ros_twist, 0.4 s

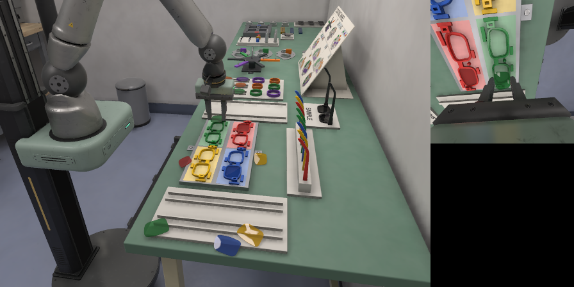R 442 131 53, 0 16 -99, -100 0 0, 34. Camera 622 -803 522, -17 84 -51, 98 18 -3

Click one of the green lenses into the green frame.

twist: {linear: {x: 0.001, y: -0.008, z: -0.031}, angular: {x: 0.00, y: 0.00, z: -0.02}}
gripper: {position: 0.032}
